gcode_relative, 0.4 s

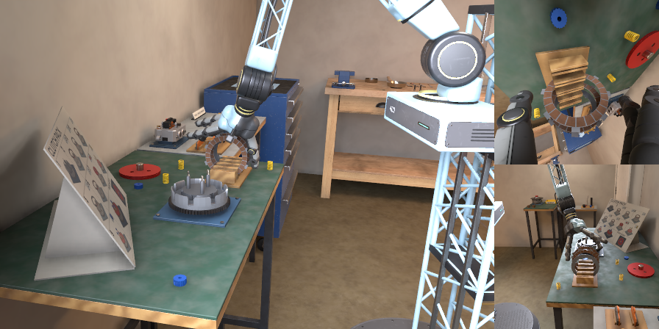R 619 -210 960, 21 -54 -81, 89 -24 39, 152, tips 0 -93 176, 30 122 160, 0 91 178, -30 123 159. Base. Camera 664 1191 1353, -7 -95 -30, -100 6 3

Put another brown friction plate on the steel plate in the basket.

G91 G1 X4.9 Y-10.8 Z-16.9
